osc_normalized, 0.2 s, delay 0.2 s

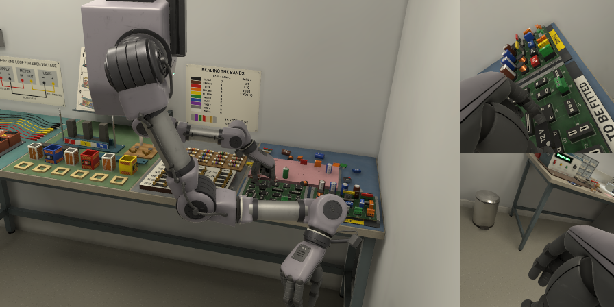R 418 -349 110, 9 -19 -98, -77 -63 5, 26, tips 15 26 124, 22 67 125, 5 67 125, -11 40 66, -27 38 59. L 379 340 45, 2 -2 -100, -100 6 -2, 15, tips 15 -26 124, 22 -68 126, 5 -45 63, -12 -42 56, -28 -39 51. Base. Camera 217 -1118 844, 2 91 -42, 100 -1 3

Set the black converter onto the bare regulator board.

[0.000, 0.000, 0.000, 0.000, 0.000, 0.000, 0.46, 0.000, 0.000, 0.000, 0.000, 0.000, 0.000, 0.000, 0.000, 0.000, 0.000, 0.000, 0.000, 0.000, 0.000, 0.000, -0.001, 0.002, -0.003, 0.000, 0.000, 0.000, 0.99, 0.000, 0.000, 0.000, 0.000, 0.000, 0.000, 0.000, 0.000, 0.000, 0.000, 0.000, 0.000, 0.000, 0.000, 0.000, 0.000, 0.000, 0.000]
